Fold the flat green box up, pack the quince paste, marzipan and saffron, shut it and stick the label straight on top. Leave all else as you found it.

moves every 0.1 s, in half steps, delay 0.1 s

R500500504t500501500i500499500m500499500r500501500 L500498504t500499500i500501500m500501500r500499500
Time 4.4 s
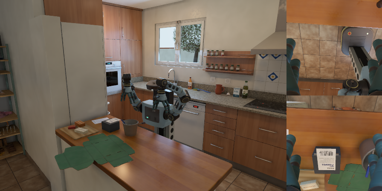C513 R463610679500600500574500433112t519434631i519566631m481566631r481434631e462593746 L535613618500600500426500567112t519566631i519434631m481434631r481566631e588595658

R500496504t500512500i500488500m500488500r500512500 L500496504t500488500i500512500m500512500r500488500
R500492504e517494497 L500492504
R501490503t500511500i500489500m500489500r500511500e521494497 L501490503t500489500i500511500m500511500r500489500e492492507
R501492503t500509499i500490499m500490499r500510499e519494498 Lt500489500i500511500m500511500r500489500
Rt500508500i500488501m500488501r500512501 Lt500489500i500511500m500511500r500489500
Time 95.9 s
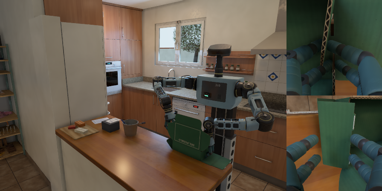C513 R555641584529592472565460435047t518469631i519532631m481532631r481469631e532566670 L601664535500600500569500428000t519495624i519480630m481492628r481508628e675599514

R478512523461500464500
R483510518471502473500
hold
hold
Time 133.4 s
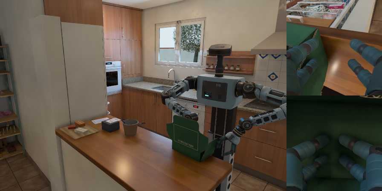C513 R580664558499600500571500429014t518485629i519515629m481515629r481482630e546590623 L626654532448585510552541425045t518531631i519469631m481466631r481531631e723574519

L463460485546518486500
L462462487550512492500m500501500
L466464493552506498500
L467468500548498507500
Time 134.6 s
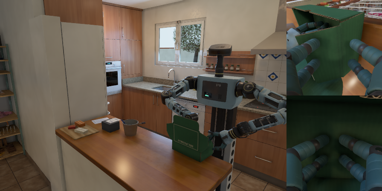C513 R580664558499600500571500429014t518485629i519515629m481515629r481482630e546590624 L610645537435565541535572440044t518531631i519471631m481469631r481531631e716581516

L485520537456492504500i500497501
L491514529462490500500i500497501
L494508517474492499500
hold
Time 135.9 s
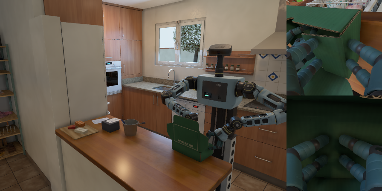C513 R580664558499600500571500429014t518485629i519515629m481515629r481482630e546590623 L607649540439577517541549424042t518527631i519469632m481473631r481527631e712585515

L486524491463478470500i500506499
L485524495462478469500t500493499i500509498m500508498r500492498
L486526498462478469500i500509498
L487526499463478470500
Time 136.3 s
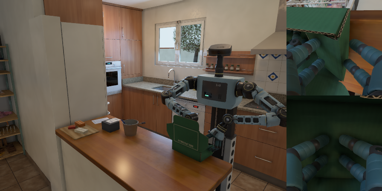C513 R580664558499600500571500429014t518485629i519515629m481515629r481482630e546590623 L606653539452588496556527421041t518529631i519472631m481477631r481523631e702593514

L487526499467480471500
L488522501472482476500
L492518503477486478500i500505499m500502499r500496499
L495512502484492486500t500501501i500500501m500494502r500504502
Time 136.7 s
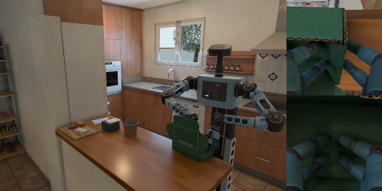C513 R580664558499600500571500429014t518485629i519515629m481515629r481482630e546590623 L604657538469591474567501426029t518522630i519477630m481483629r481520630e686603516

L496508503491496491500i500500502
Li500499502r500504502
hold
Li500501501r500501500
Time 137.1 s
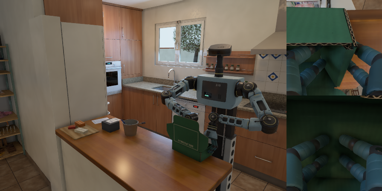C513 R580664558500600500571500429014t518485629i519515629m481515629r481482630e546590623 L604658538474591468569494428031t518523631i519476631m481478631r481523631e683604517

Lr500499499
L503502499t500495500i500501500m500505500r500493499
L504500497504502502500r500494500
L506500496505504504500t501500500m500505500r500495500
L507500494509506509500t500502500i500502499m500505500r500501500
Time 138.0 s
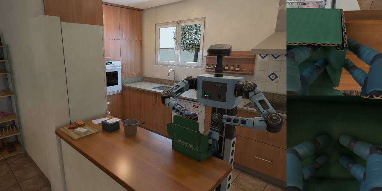C513 R580664558500600499571500429014t518485629i519515629m481516629r481482629e546590624 L605658537467591476566504425032t519522631i519474632m481482632r481520631e689602516

L509498491511506510500
Lt500497499i500509497m500508497r500493497
Lt500498499i500509497m500509497r500493497
Lt500497499i500510497m500510496r500493497
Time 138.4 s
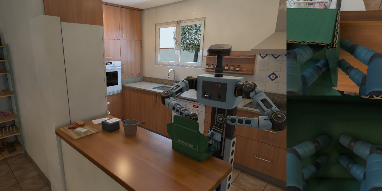C513 R580664558500600499571500429014t518485629i519515629m481516629r481482629e546590624 L605657536462591482563511423019t519515629i519480631m481485630r481513629e695598515

Lt500497499i500511496m500512496r500492497
Lt500497499i500512496m500513495r500491496
Lt500497499i500514495m500514494r500489495
Lt500496499i500515495m500515494r500488495
Li500516494m500516493r500487494
Lt500495498i500517493m500518492r500486494
Lt500494498i500518493m500519492r500485493
Lt500495498i500514495m500515494r500488495
L500502500497498492500t500499500i500505499m500505499r500496499
L494504504495494482500t500501500i500499500m500499500r500501500
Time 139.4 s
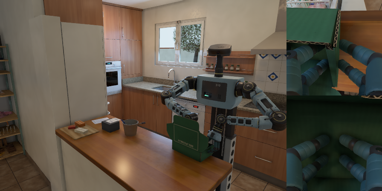C513 R580664558500600499571500429014t518485629i519515629m481516629r481482629e546590624 L605657536462591482563512423016t519513628i519480630m481485630r481512629e696598515

L490508507489490475500t500504500i500497500m500497500r500503500
L488514507486490474500r500503500
L487516509483490475500i500498500
L489516508482490478500
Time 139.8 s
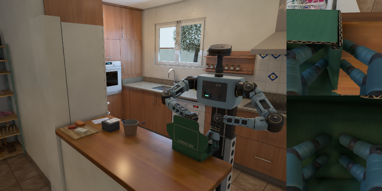C513 R580664558499600500571500429014t518485629i519515629m481515629r481482630e546590623 L605659537474594476567500426024t519517629i519477631m481482631r481516630e686602516

L493512506485492484500
L496508505r500498499
Lt500498500r500497499
Lt500497500
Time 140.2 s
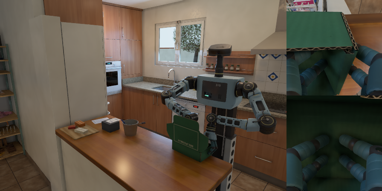C513 R580664558499600500571500429014t518485629i519515629m481515629r481482630e546590623 L604660537482593469570490429026t519519629i519476631m481481630r481519630e680605517

Lr500495499
Lt500496499i500501499m500500499r500495498
Lt500498500i500507498m500506498r500494498
L499502502t500488496i500523492m500522491r500479492
L500502500t500478490i500537482m500535480r500466481
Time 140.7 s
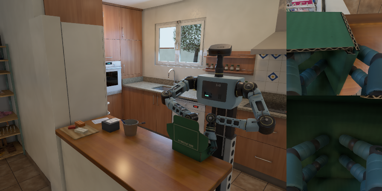C513 R580664558499600500571500429014t518485629i519515629m481515629r481482630e546590624 L604660537483593468570489429022t519518629i519480630m481484629r481518630e679605517

L501500498502500501500t500475487i500537479m500536477r500462476
L503500499505502504500i500533481m500533479
L501496503509504509500t500481490i500518489m500526483r500468479
L502496501514506513500i500518490
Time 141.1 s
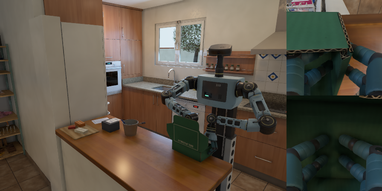C513 R580664558499600500571500429014t518485629i519515629m481515629r481482630e546590624 L605661536482593469570490429003t519512627i519493625m481493627r481512628e680605517

L503494499517508515500
L505494498520510518500
L505494498520510518500
L506494496520510518500
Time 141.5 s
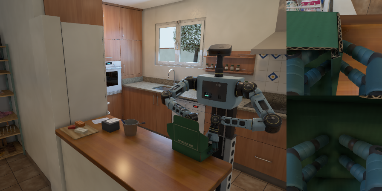C513 R580664558499600500571500429014t518485629i519515629m481515629r481482630e546590624 L605660536472594480566504425003t519510627i519491627m481491628r481510628e689601516

L505494498517508515500i500521487m500529480
L505494498512506512500
L504494497507504508500
hold
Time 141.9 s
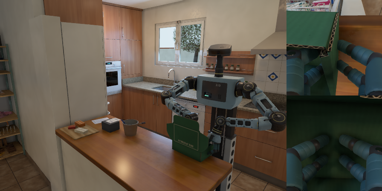C513 R580664558500600500571500429014t518485629i519515629m481515629r481482629e546590624 L605660536465593488563514423003t519509627i519490628m481490629r481509627e695599515

L503494499t500485492i500523486m500531478r500472481
hold
hold
L502494501494498499500t500488494i500520489m500527482r500475484
L501494503486496496500t500490495i500517491m500524484r500478487
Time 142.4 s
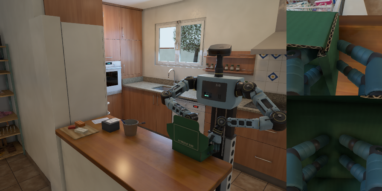C513 R580664558500600500571500429014t518485629i519515629m481515629r481482629e546590624 L605660536464593489562515423003t519509627i519490628m481490629r481509627e696599515

L501494503480492495500t500491496i500514492m500522486r500480488
L501494503478492494500t500492496i500513493m500521487r500481489
L501494503t500493497i500512494r500482490
L501494503489496499500i500511495m500520488
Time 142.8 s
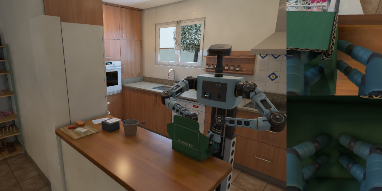C513 R580664558500600500571500429014t518485629i519515629m481515629r481482629e546590624 L606660536467592480565506424004t519510627i519490627m481490629r481510628e692601516

Li500510496r500483491
Lt500494497i500509496m500519489
hold
Lr500483491
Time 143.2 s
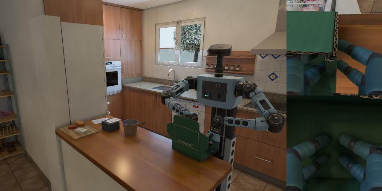C513 R580664558500600500571500430014t518485629i519515629m481515629r481482629e546590624 L606660536468592477566504425004t519510627i519490627m481490629r481510628e691602516

R500518504i500504502r500499502 Li500508497
R496500500500504500500t500493502i500507502m500507502r500496502
R490480493500508500500t500488502i500512502m500512502r500491502 Lt500494498
R487468485497510496500t500485502i500515502m500515502r500487502
R487460481494508495500t500488501i500513501m500514501r500487501 L497496501r500484491
R477460478485504489500r500492500 L480498504m500518489
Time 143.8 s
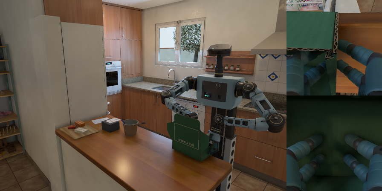C513 R578661556501600499568499427040t518471631i519528631m481528631r481472632e545588624 L606660536468592477566504425005t519510627i519489628m481490629r481510628e692601516

R463466476478500485500m500504500e476486533 L459498507
R442468473469498481500m500501500r500499500 L438498511498498499500t500494497
R429468467464498477500 L422498510
R422468464461496475500 L415500511500496500500
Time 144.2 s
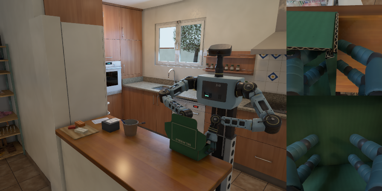C513 R573656552508599488568486428046t518469631i519531631m481531631r481469631e543587628 L599660536468592476566504425004t519510627i519489628m481490628r481510628e687603516

R422468464462496473500 L411500511
R428470464465496475500 L413498512
R436472466469496477500 L413498510499498502500e413506521
R443474467472496480500 L413498510499498502500
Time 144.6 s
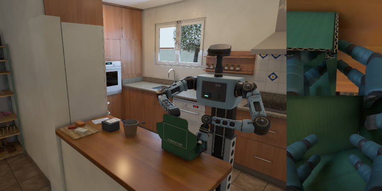C513 R562651545523593470565463434046t518469631i519531631m481531631r481469631e539588636 L586660538469592476568504426004t519510627i519489628m481490628r481510628e674607519

R452476466475498482500 L415498511499496502500i500507497
R462486467482498487500 L418498510
R476496471489498490500 L427498510
R489502482 L450498508
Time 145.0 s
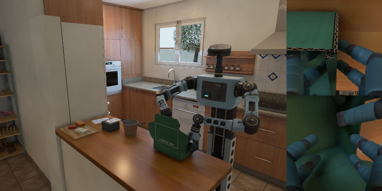C513 R554648539533585459562448441046t518469631i519531631m481531631r481469631e539590637 L571660539469592475569503428004t519510627i519489628m481490628r481510628e659607524

hold
hold
hold
hold
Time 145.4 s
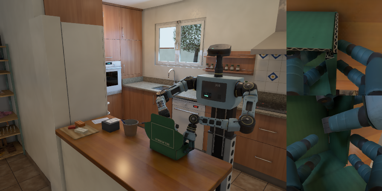C513 R553648538534585459562447442046t518469631i519531631m481531631r481469631e540590636 L567660539469592475569504428004t519510627i519489628m481490628r481510628e656607525

R502500501
hold
Lm500519489
hold
R504498502
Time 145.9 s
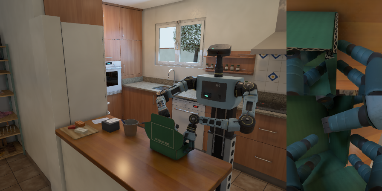C513 R553648537534585459562447442046t518469631i519531631m481531631r481469631e540590636 L567660539469592475569504428004t519510627i519489628m481490628r481510628e656607525

R504496502 L504500500
R504496502
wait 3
R504506502 L504502502
R504514502 L504504502i500507498
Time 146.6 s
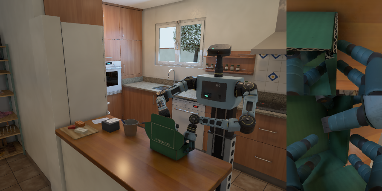C513 R553648537534585459562447442046t518469631i519531631m481531631r481469631e540590636 L567660539469592475569504428004t519510627i519489628m481490628r481510628e656607525

R503520504 L504508502
R501522503 L502510501
R500524504 L502508501
R498524504 Li500508497
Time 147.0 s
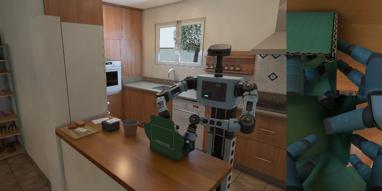C513 R553651538534585459562447442046t518469631i519531631m481531631r481469631e541592636 L568661539469592475569504428004t519509626i519489628m481490628r481510628e656607525

R498524504 Lr500484491
R498526504 L502504501
Ri500496500
Rm500498500
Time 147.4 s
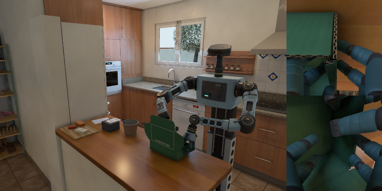C513 R553653538534584458561446442051t518469631i519536631m481534631r481469631e541593636 L568661539469592475569504428004t519509626i519489628m481490628r481510628e656607525

Ri500492501m500496500 Lt500496499r500483491
R502516501503500504500i500490501m500494500
Ri500489501m500493500
Ri500487500m500492499
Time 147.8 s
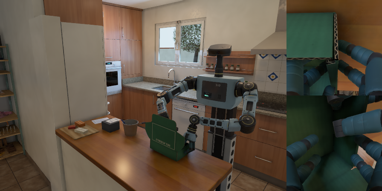C513 R553654538535583457561445443053t518469631i519538631m481536631r481469631e541593636 L568661539469592475569504428005t519509627i519489628m481490628r481510628e656607525

R504516500i500486500m500491499 Lt500495498
Ri500485500m500490499
Ri500484500m500490499 Lt500496499i500506498m500517491r500485493
Ri500483500m500490499 L502500501t500498500i500503499m500515492r500488494
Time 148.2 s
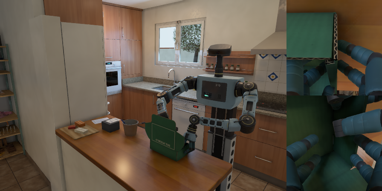C513 R553653538535583457561445443051t518469631i519537631m481534631r481469631e541594637 L568661539469592475569504428004t519509627i519489628m481490628r481510627e656607525

R503520499i500482499m500489498e502496490 L504496502t500499500i500501500m500513493r500490495
Ri500482499 L504494500499500502500t500500501i501500500m500511494r500491496
R502522501i500481499 L506488501t500501500r500492496
Rm500489499 L513474506t500501500i500499500m500510495r500493497
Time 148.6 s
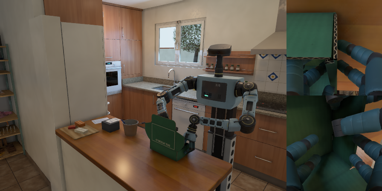C513 R553653538536583457561444443050t518469631i519535631m481533631r481469631e541593636 L568661539469592475569504428006t519510627i519488629m481489628r481510628e656607525

Ri500480498m500489498 L516456512t500501500r500494497
Ri500479498 L521442516i500505497m500507497r500495498
Ri500478497m500488498 L521436516i500506497m500508497r500494498
Ri500477497 L520438514t500499500i500507497m500509496r500493497
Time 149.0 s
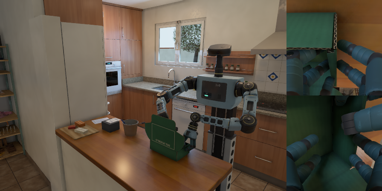C513 R553653538536583457560444443050t518469631i519535631m481533631r481469631e541593636 L570655541468591475569504428008t519512628i519487628m481489629r481511628e657606524

Ri500477497m500488498 L515444509m500510495r500492496
Ri500476497 L511456505t500494499i500510497m500510497r500491497
Ri500476497 L506466501498500499500t500495499i500508497m500507498r500493498
Ri500476497m500489499 L504478495497498496500t500497500i500503499m500504499r500495499
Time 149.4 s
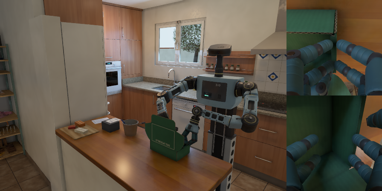C513 R553653538536583457560444443049t518469631i519534631m481531631r481469631e541593636 L572647543468591475569504428002t519510628i519492627m481494626r481507626e657604522

Ri500475496m500499500 L505486489496496494500t500508504i500490505m500489504r500509504
Ri500474496m500507502 L508492484494496493500
Ri500473495m500509501 L506496483494496493500r500509503
Ri500472495m500507501
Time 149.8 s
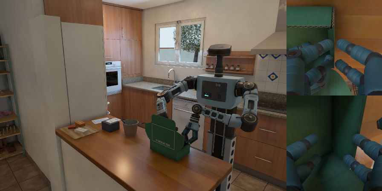C513 R553653538536583457560444443050t518469631i519535632m481524630r481469631e541593636 L573644542470591472570501429008t519513630i519489629m481489630r481511629e656603522

hold
Ri500471494
hold
R501500498500500500500i500470494
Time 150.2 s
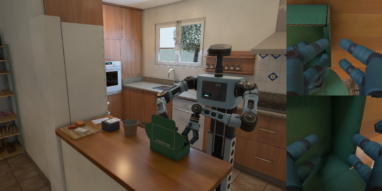C513 R553653538536583457560444443049t518469631i519534631m481530631r481469631e541593636 L574643541472591470571498429015t519516631i519485631m481484631r481516631e656603522

hold
Ri500470493
hold
Ri500476493
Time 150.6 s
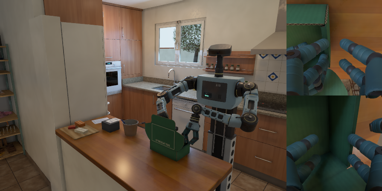C513 R553652537538582456559442443042t518469631i519527631m481530631r481469631e541593636 L574644540472592471571499429015t519516631i519485631m481484631r481516631e656603522

R496514505504500506500i500478493
R495522506505500509500i500480494
R494530508506500511500i500481494 L496500503498500499500
R494536508507500514500
